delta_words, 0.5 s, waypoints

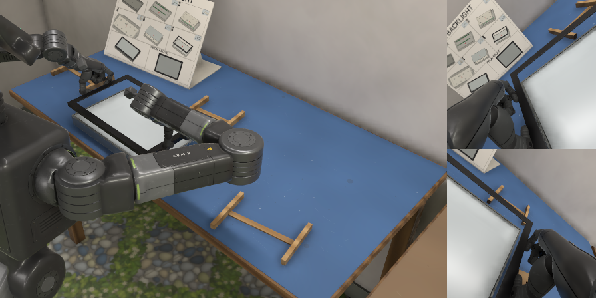R -119 904 1148, 1 100 0, 69 0 72, 30, tips 16 16 107, 16 78 108, 6 44 74, -10 40 66, -22 39 59. L -401 903 1418, 0 100 1, -69 0 -72, 30, tips 16 -15 107, 16 -78 107, 7 -43 74, -10 -40 66, -21 -39 60. Base. Camera 971, 0 63 78, 100 0 0

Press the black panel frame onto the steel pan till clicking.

R left 5 down 24 away 3 tipaway 0 open 1t505498499i500499499m500500500r500500500l501499500 L down 25 near 2 tipaway 0 open 1t506502499i500500500m500500500r500500499l500500500 B500500500
